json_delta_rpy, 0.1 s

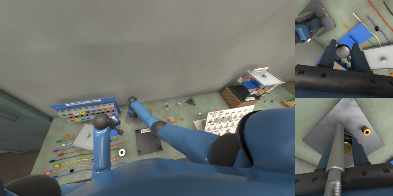R 549 24 52, 1 2 -100, -71 70 0, 35. L 390 153 242, 28 -6 -96, -52 83 -20, 34. Base. Camera 103 -13 902, 58 -11 -81, -19 -98 0

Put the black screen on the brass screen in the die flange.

{"right": {"position": {"x": 0.1, "y": 0.0, "z": -0.8}, "grip": 0.25}, "left": {"grip": 0.25}}
